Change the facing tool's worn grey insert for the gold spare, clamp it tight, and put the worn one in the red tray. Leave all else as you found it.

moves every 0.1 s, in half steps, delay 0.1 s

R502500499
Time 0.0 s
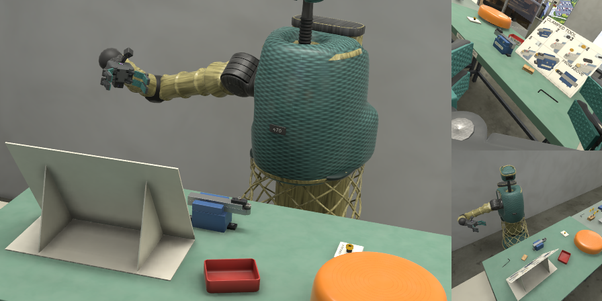C522 R428663784538507408409482462112e436717939

R502496499
R502484499e500484500
R502468499e500468500
R502454499e498456501
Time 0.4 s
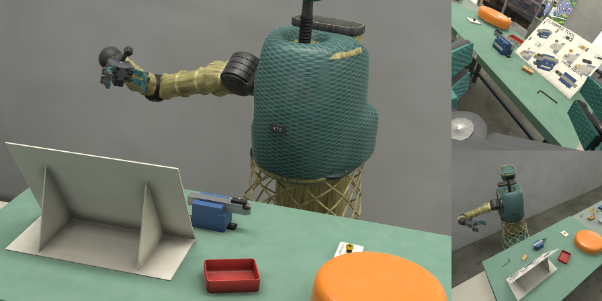C522 R428659785538507408409482462112e436714939

R502450499e496454499
R500454500e497458499
R500458500e499460498
R502460499e500460500
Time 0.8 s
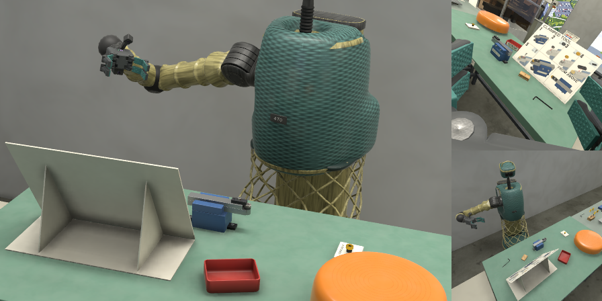C522 R428650785538507408409482462112e435704938

R502460499e500460500
R502462499e500462500
R502462499e500464500
R502466499e502466499
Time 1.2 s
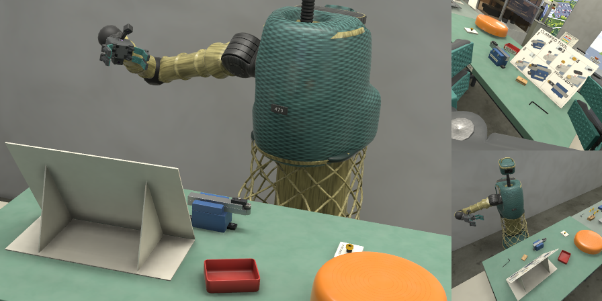C522 R428641785538507408409482462112e435696939

R501464497e502464499
R501470497e504466501
R502484499e505478503
hold
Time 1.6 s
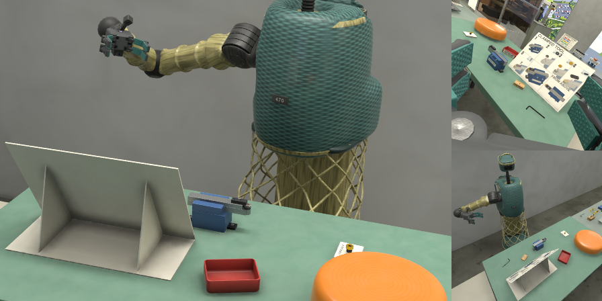C522 R428636784538507408409481462112e436689939

hold
hold
hold
hold
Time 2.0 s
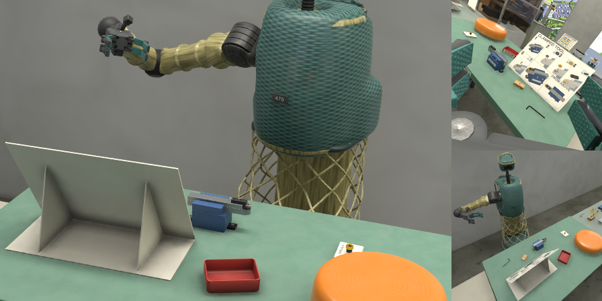C522 R428636784538507408409482462112e436690939

B500500507
B500500522
R501500496 B500500540
R502500493 B500500552
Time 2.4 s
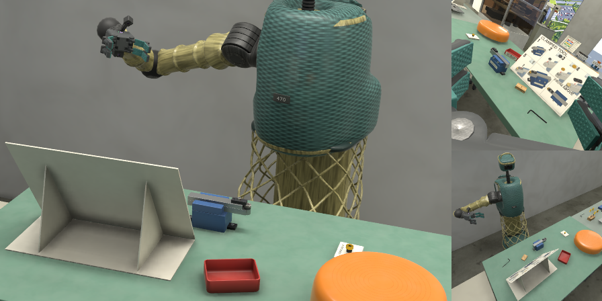C522 R432636776543507410412482456112e430689930

B500500557
B500500554
B500500542
B500500524
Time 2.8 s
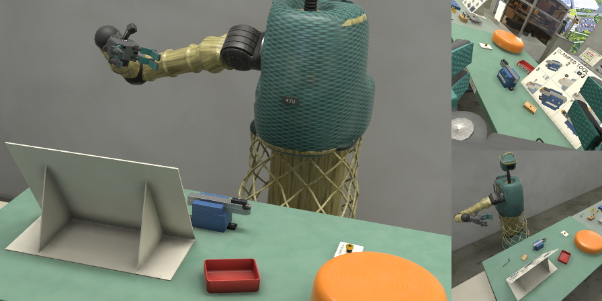C522 R443636753556507418420482443112e417689906

hold
R500498506
hold
hold
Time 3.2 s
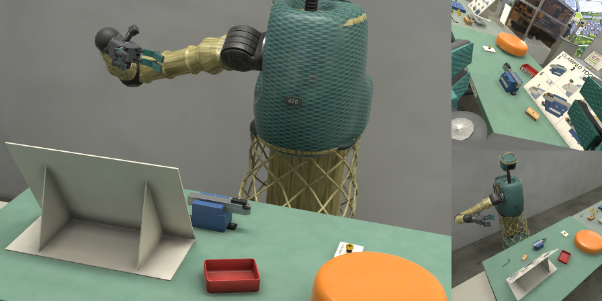C522 R444636752558507419420482442112e417690904

hold
R502498499
hold
hold
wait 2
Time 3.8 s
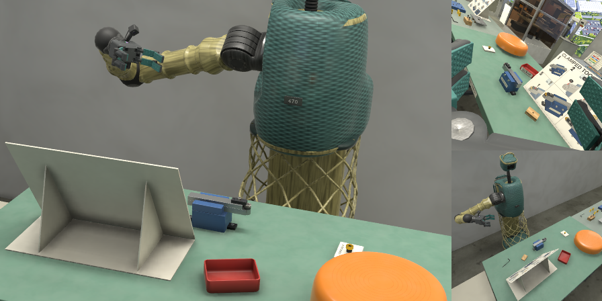C522 R444636752557507418420482442112e417689904

R502498499
R503494497499500498500
R505490496501498496500
R505486494500498494500e491482499
R506482492500498494500e489476499
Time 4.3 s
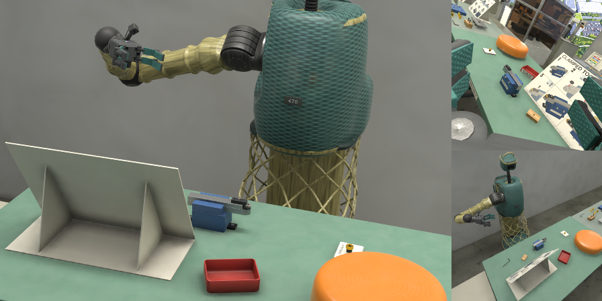C522 R444634751558506419420484442112e416688904

R508478491500498492500e488476495
R509474489499496490500e486472494
R508472487501496489500e483472493
R509468482500496487500e481468487
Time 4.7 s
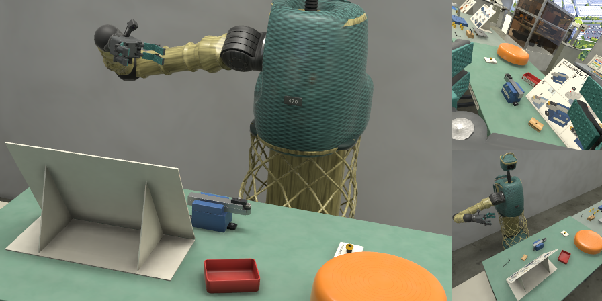C522 R446629749561502421421490440112e412681902

R509466481500496485500e481466487
R510464478501496483500e479460486
R511462476503498482500e478460484
R513460473502498480500e478456477
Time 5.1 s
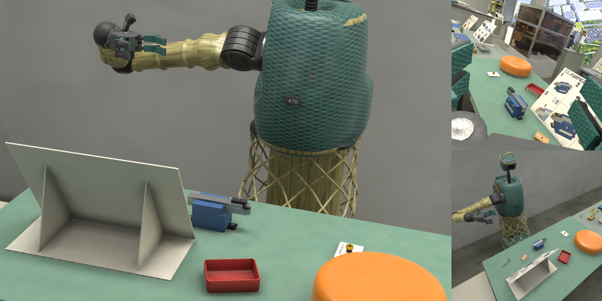C522 R448621745563495422422500437112e408673899

R513458469502496479500e476452478
R512458465504496478500e475452474
R511458461505498475500e476450470
R512460457507498475500e476450464
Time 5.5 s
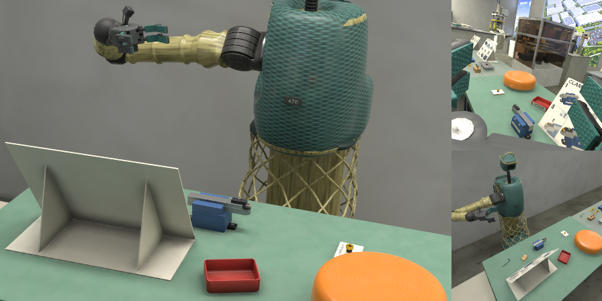C522 R450612737563487424425515435112e403662893

R514462452509498474500e476448455
R516462445510498472500e474446451
R515468441512500471500e476448451
R516472436516500470500e476448445
